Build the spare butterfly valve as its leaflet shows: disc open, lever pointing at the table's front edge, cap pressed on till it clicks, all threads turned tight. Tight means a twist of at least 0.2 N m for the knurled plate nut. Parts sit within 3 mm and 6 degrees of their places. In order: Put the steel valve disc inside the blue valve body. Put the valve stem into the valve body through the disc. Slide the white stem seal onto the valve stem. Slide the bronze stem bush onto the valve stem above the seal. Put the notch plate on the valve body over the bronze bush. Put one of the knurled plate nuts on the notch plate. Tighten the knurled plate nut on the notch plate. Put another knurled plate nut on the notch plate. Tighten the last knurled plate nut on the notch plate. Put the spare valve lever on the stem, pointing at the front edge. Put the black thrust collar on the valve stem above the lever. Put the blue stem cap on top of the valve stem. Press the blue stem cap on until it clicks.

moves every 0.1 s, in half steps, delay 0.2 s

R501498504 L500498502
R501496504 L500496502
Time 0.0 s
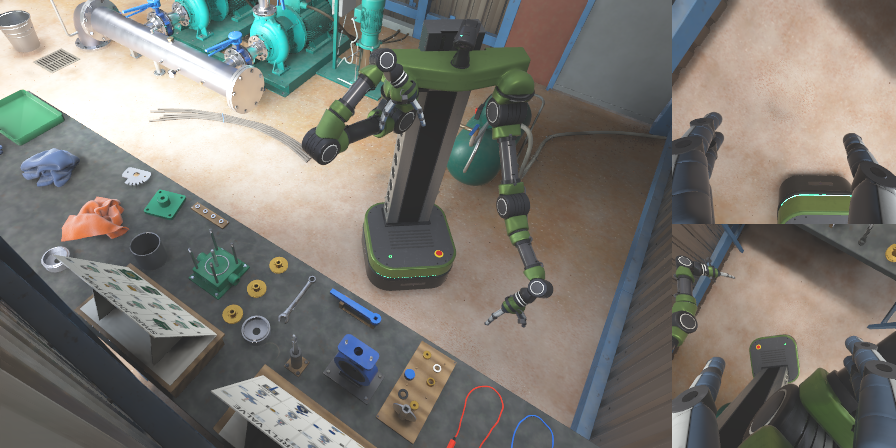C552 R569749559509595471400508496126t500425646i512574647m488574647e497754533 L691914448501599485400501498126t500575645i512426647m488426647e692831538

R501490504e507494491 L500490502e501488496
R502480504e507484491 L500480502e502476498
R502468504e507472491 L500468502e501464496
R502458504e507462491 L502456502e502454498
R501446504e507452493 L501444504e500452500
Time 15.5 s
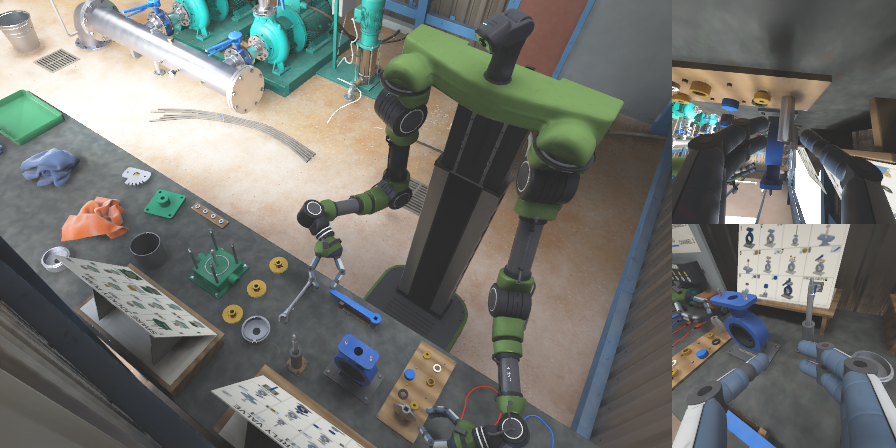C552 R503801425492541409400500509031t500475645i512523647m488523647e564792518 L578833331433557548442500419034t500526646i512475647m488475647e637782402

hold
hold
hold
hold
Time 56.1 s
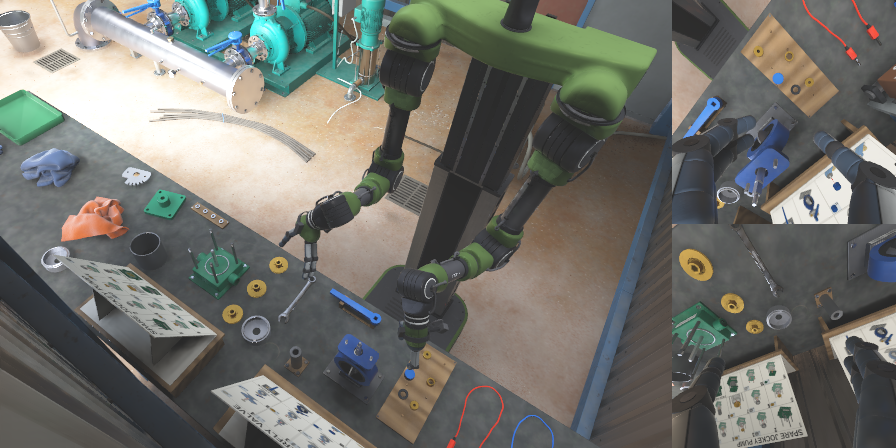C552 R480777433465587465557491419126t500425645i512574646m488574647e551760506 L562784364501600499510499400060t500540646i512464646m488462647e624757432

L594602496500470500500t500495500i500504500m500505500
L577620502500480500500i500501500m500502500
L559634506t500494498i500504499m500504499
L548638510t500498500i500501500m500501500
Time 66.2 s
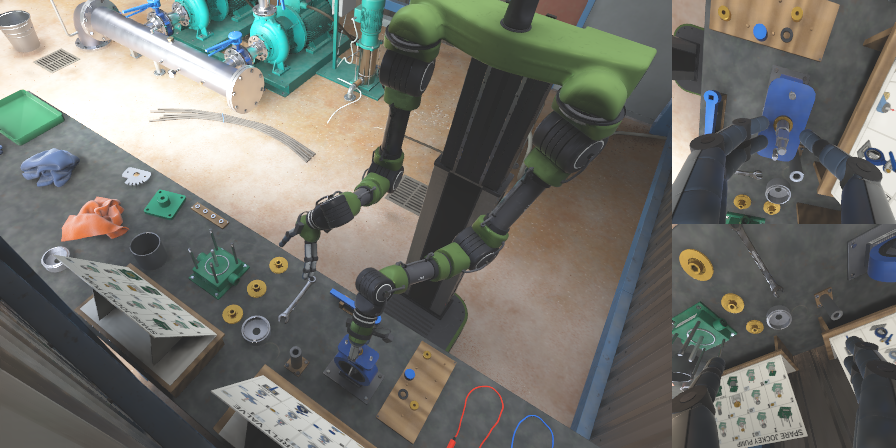C552 R480777433465587465557491419126t500425645i512574646m488574647e551760506 L528791371503600500457501410036t500527645i512474647m488474647e609751427

L566436477489500507500
L601464467485500512500
L626484458482500516500
L637492454480502519500
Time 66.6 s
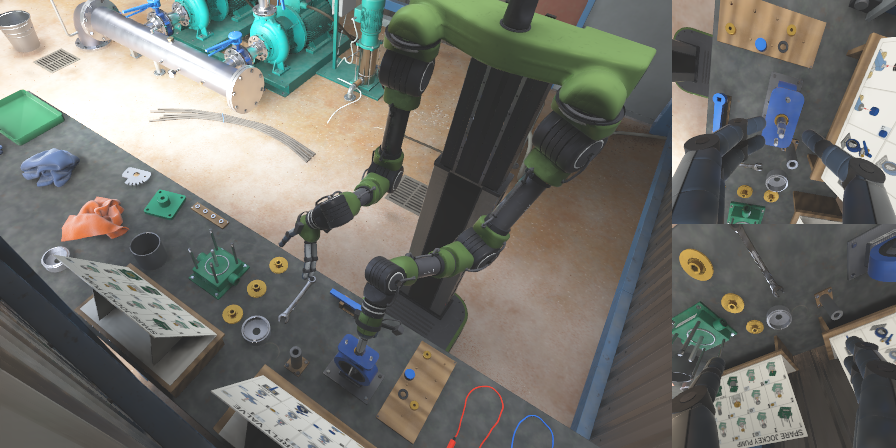C552 R480777433465587465557491419126t500425645i512574646m488574647e551760506 L533778368500600496457496410039t500529645i512472646m488472647e610752427

L641494452478502519500
L639496454478500519500
L633496455478500519500
L624496458480500517500
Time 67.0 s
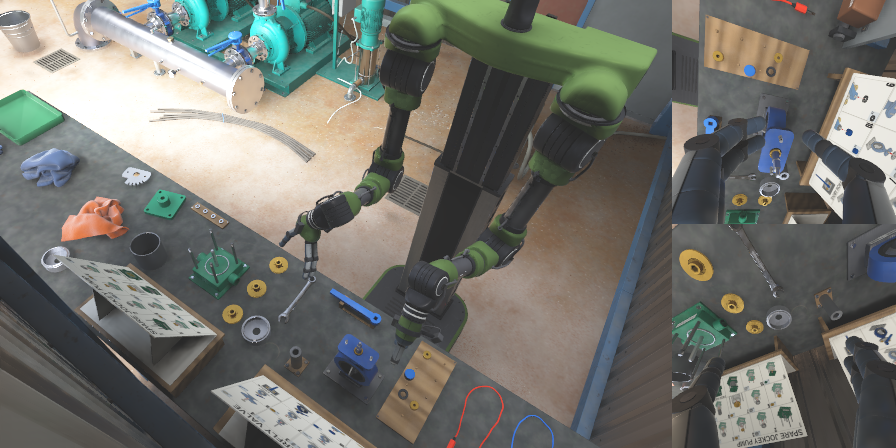C552 R480777433465587465558491419126t500425645i512574646m488574647e551760506 L555777360490598485458482411040t500529645i512472646m488472647e627758434

L603496467483500512500
L576498476487500510500
L547498486
hold
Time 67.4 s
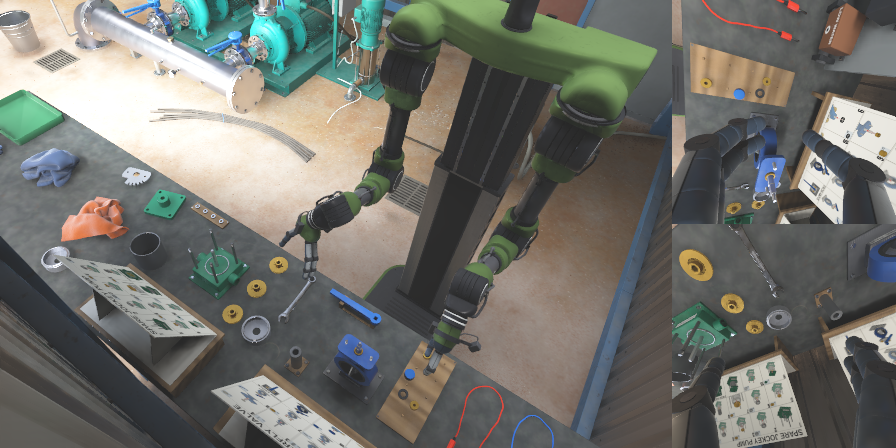C552 R480777433465587465557491419126t500425645i512574646m488574647e551760506 L573776353481595475460469414040t500529645i512472646m488472647e641760444

hold
hold
hold
hold
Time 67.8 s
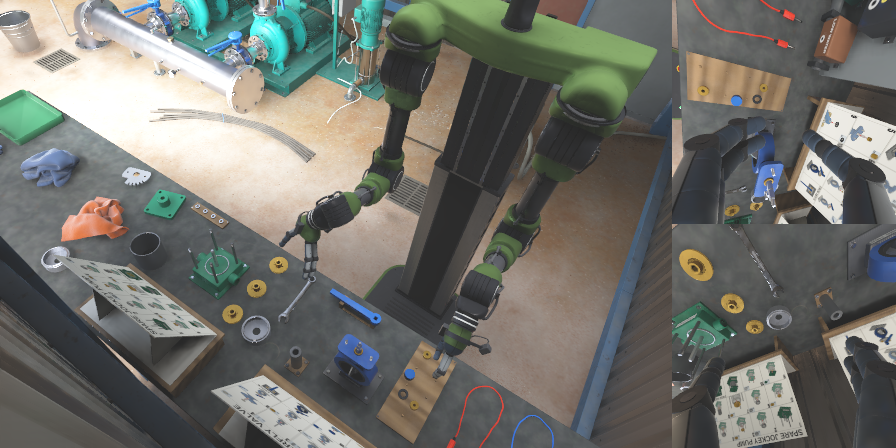C552 R480777433465587465557491419126t500425645i512574646m488574647e551760506 L577776352479594473460467414040t500529645i512472646m488472647e644760447

B499497501
B498493502
B496488504
B494485505
B492481507
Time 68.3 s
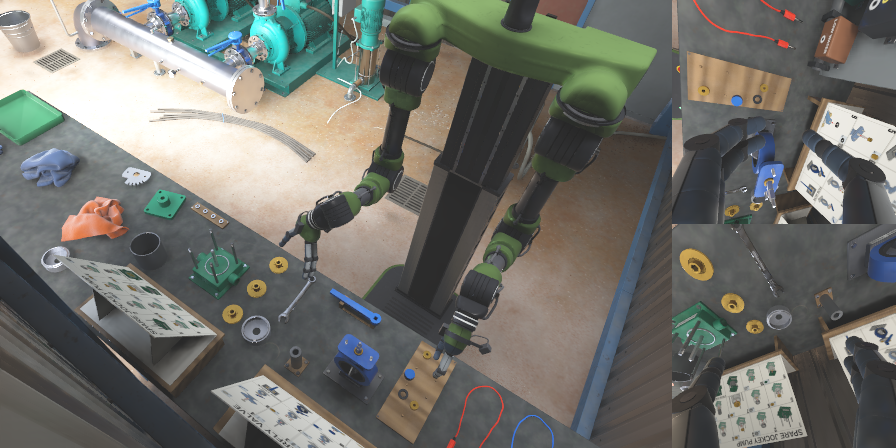C552 R480777433465587465558491419126t500425645i512574646m488574647e550760507 L577777352479594473461467414040t500529645i512472646m488472647e644760448

B490478508
B489474510
B488471511
B487467512
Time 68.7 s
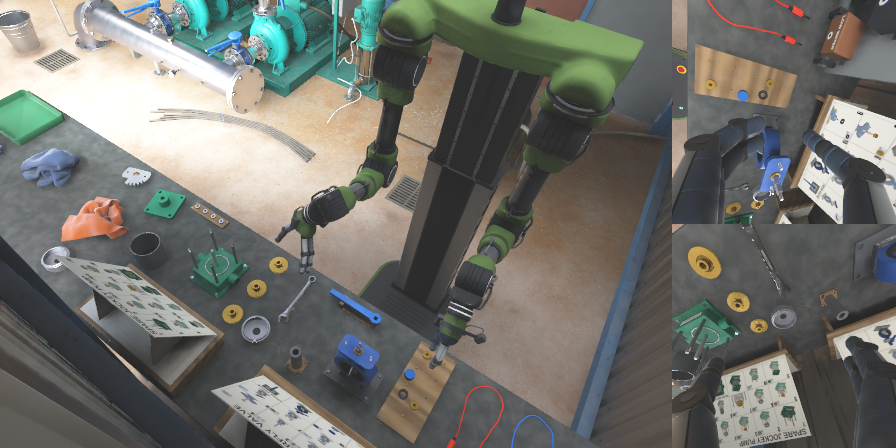C552 R477777438465587465559491420126t500425645i512574646m488574647e546760513 L576777358480594473462467414040t500529645i512472646m488472647e640760456

B485464513
B484461515
B483458516
B481454517
